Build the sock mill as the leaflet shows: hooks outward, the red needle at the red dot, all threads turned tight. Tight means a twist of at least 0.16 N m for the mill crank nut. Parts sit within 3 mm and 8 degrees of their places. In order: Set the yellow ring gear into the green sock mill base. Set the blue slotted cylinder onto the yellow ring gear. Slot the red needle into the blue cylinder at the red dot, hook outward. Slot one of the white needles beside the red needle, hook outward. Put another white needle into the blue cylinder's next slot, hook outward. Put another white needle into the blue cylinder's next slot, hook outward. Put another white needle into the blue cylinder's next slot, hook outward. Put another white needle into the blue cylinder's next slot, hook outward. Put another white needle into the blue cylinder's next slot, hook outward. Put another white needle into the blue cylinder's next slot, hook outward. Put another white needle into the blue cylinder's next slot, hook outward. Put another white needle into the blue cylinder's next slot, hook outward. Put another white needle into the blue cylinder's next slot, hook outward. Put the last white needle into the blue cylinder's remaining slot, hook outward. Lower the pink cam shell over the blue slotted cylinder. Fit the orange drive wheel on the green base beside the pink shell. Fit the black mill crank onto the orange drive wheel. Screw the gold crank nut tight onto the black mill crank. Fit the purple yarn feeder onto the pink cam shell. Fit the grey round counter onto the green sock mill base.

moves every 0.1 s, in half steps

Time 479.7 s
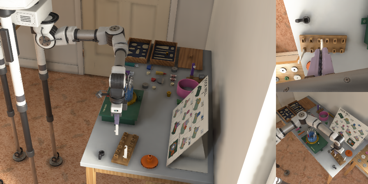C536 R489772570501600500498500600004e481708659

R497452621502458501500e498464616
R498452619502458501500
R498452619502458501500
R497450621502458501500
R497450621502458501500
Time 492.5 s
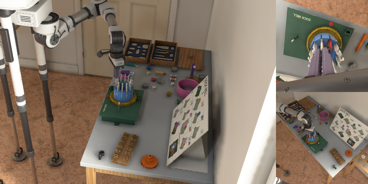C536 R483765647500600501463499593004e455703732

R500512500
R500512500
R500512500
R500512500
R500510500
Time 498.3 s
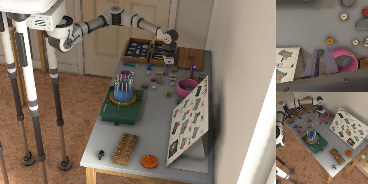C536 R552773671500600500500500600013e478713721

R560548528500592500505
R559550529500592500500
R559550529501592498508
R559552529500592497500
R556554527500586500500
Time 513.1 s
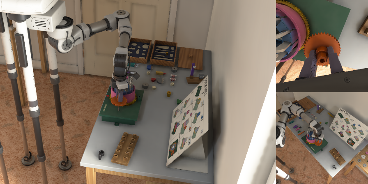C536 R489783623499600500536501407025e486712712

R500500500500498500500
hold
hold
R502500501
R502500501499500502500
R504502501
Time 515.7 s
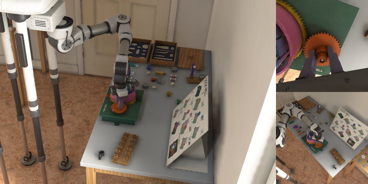C536 R489795623499600500537500407025e486719711

R502512501
R502512501
R503512503
R503510503
R503510503
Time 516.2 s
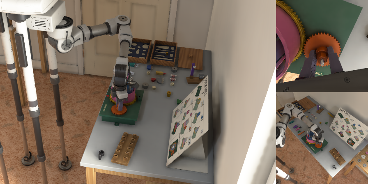C536 R489798623499600500537500407025e487720711

hold
R502502501
hold
hold
R500500500
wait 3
R500500500500500500511
hold
hold
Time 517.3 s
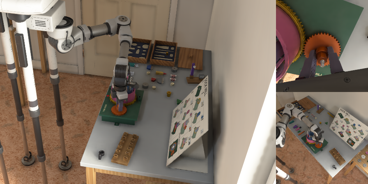C536 R489798623499600500537500407025e487721711

hold
R500496500
R502472501
R501446498500498500500
R496432483500494500500
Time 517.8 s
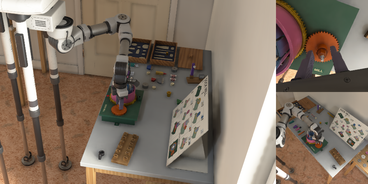C536 R489792623499600500538500407036e486717711

R488436461500488500500
R479466426500476500500
R471500396500468500500
R470520382500464500500
R470528382500462500500
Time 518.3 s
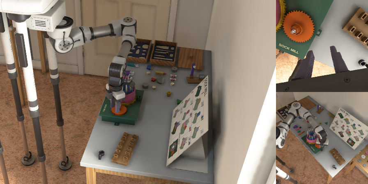C536 R484786601499600500558500418036e497714690

R468530383500462500500e532530370
R468530383498464499500
R468530383498464499500
R468530386500464500500
R470536393500466500500
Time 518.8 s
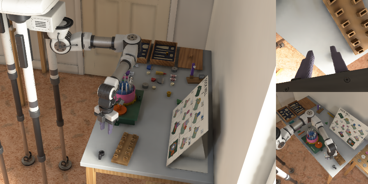C536 R476794570500600501582501443036e502721654

R476540405498470499500
R485540437498480499500
R492534469498490499500
R499520489
hold
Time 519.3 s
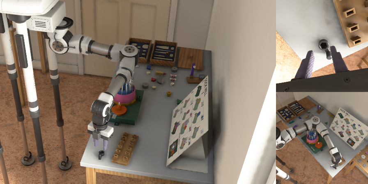C536 R472803555500600500590500457036e499727638

R502502501
hold
hold
hold
R503512500500498500500
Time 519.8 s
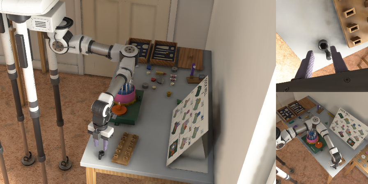C536 R472804555500600500590499457036e499727639

R506524500
R506536500
R503540500
R500536500
R500526500
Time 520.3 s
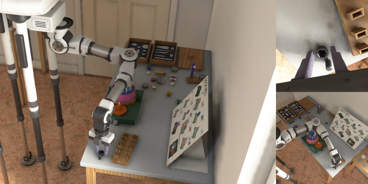C536 R473813555500600500590500457036e499732638

R500514500
hold
hold
R500500500500500500464
hold
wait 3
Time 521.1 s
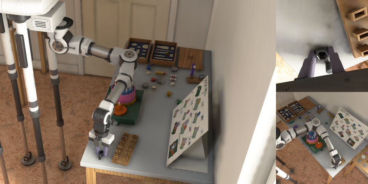C536 R473814555500600500590500457026e499732638

hold
hold
hold
R502480501
R503458508
R507438529
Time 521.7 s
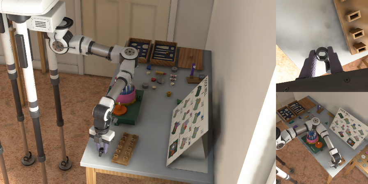C536 R473808557501600500590499457025e499730639

R513428553500498500500
R520436581
R526450599502498501500
R527460607
R527464610
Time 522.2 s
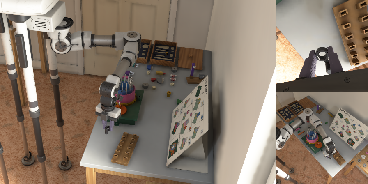C536 R479793581500600500591500459025e502720663

R528468611502498501500
R528468611e476480624
R528466611500498500500
R527468610
R527474604
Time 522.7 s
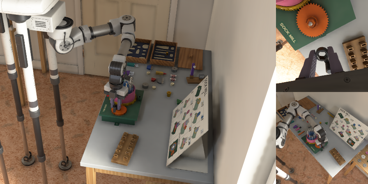C536 R486784611500600499592499460025e494713697

R524482595502498501500
R518502565
R508518536
R504516514
R503506503501500498500
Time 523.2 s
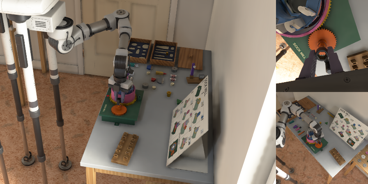C536 R489785623500600500592500461025e485712712

hold
R498500499
hold
R500504500
R500506500498498499500
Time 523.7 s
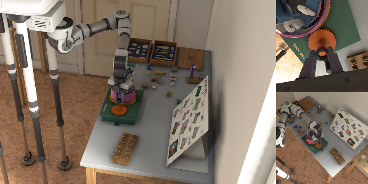C536 R489786623500600500592500461025e486712712

R500508500
R500510500
R501512498
R501512498
R500512500
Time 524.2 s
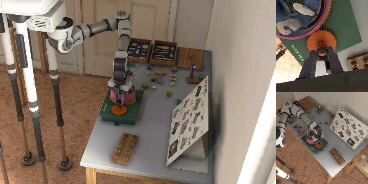C536 R489789623501600499592499462025e486714712

R499512502
R500510500
R500510500
R500512500
R500512500
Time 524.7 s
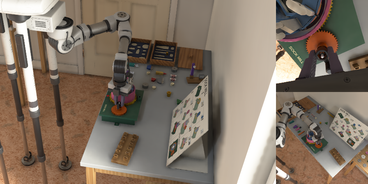C536 R489792623501600500592499462025e486715711

R500512500
R500510500
R500510500
hold
R500504500
R500502500
hold
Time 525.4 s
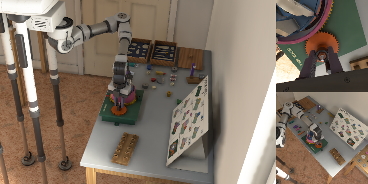C536 R489794623501600500592499462025e486716711

R500502500500500500510
R500502500500500500509
hold
hold
R500498500
R500476500
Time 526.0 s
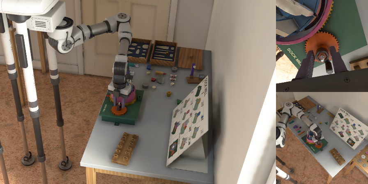C536 R489794623501600500592499462034e486716711

R500448500
R500428500e491470511
R502416501
R505400504500498500500
R513390509500492500500
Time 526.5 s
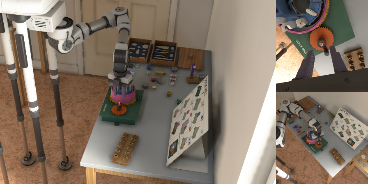C536 R490774623501600499593499462034e484707713

R538412530500476500500
R568446553500458503500
R590484567500446503500
R598512570500440500500
R596526572500438500500
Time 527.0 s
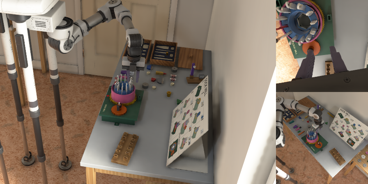C536 R505762635500600499600500494034e475701721

R595530573500440500500
R597530575500440500500
R598528573501440498500
R596528572501440498500
R598528570501440498500
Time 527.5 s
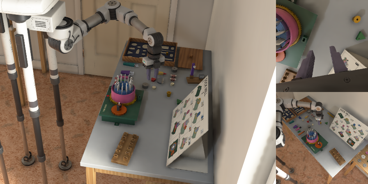C536 R533770657500600499584501554034e474705724

R598528570500440500500
R595530571500440500500
R586540566501446498500
R575554554501454498500
R551572536501470498500
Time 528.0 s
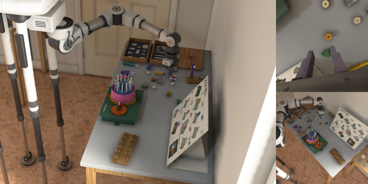C536 R557780675499600499546501589034e479712719

R527582518501484498500
R510586503
R503582500
R500566500
R500546500
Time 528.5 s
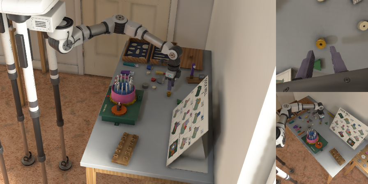C536 R560800678500600500540500592034e482723717

R498524499
hold
hold
hold
R497508500500492500500
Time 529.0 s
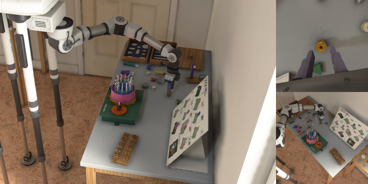C536 R560804678500600500539500592034e482724717

R494518500500486500500
R494526500500488500500
R496528502500492500500
R499526502
R500518500
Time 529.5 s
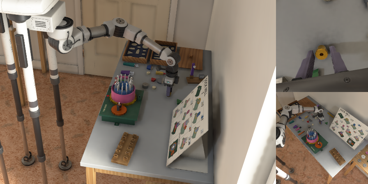C536 R559811678500600500532500595034e482727717

R500510500
hold
R500500500
R500500500500500500466
hold
hold
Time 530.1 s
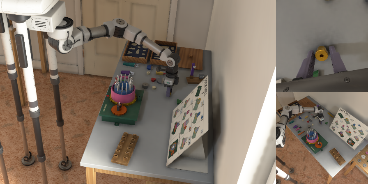C536 R559812678500600500532500595025e482728717

hold
hold
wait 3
R500476500
R498450499
R497416497
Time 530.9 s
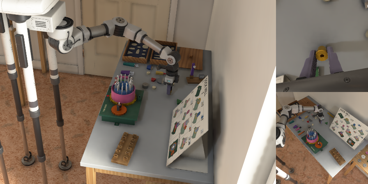C536 R559807678500600500532500595024e482725718

R491394492500496500500
R471390478500484500500
R446402459499472502500
R423424442500464503500
R412442430500456503500
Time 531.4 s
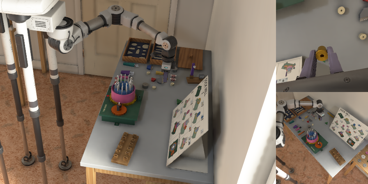C536 R551782671501600500518500598024e477709722

R405454427499452502500
R402458424499450502500
R402458424499450502500
R402458424499452502500
R402460424499452502500e498472490
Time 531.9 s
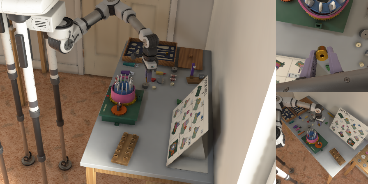C536 R523769649500600500469500595024e472696722

R402460424499450502500e509492487
R403458422499450502500e517494480
R403460422499452502500e525496471
R405474427499452502500e525486461
R413496433500456503500e534498458
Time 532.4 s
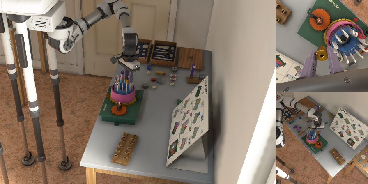C536 R497759629501600500431500572024e476692716

R442534453499470502500e539534467
R471570475499486502500e533548483
R491588492e522544493
R497584497e518540492
R500566497
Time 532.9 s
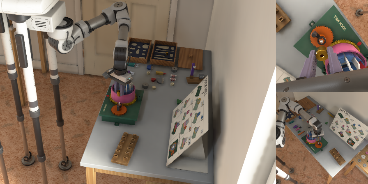C536 R489776623500600500421500561024e484702711

R501546498
R502524501
hold
hold
hold
R500502500
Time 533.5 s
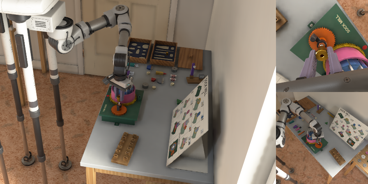C536 R489782623500600500421500562024e485705711

R500506500
R500510500500498500500
R500512500
R500512500
R500510500
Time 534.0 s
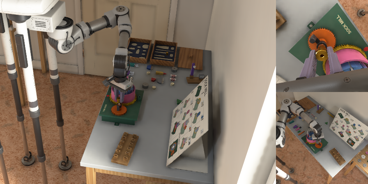C536 R489785623500600500421500561024e485706710

R500510500
R500510500
R500510500
R500510500
R500500500
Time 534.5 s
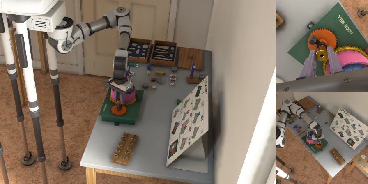C536 R489787623500600500421500561024e486707710

hold
hold
hold
hold
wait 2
R498502499500508500500
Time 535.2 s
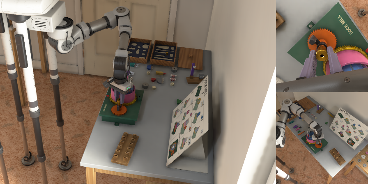C536 R489787623500600500421500561024e486707710

R498502499500546500500
R498502499500588500500
R500502500500606500500
R500502500500610500500
R500502500500612500500
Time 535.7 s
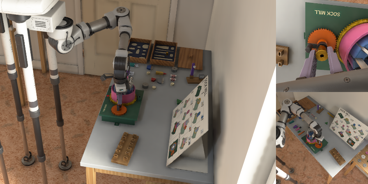C536 R489787623500600500492500600024e486708710

R498502499500612500500
R498502499498612499500
R498502499498612499500
R500500500500612500500
R499500502500612500500e499510504
